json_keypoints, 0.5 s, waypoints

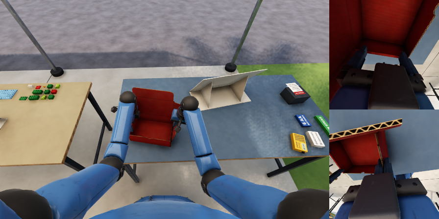R 520 -66 913, 11 20 -97, -16 -96 -22, 7. L 559 185 872, 1 6 -100, -99 17 0, 94. Base. Head 0 54. Camera 98 -2 1634, 59 0 -81, 0 -100 0
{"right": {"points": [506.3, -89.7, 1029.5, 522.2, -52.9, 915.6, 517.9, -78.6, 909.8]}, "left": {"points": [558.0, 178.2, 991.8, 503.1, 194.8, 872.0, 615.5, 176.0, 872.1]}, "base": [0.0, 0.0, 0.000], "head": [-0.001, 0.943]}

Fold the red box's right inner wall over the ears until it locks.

{"right": {"points": [503.8, -69.7, 1033.5, 535.1, -16.7, 925.7, 515.5, -75.2, 910.0]}, "left": {"points": [559.0, 180.1, 979.9, 504.2, 195.7, 859.9, 616.5, 176.9, 860.2]}, "base": [0.0, 0.1, 0.000], "head": [0.001, 0.943]}
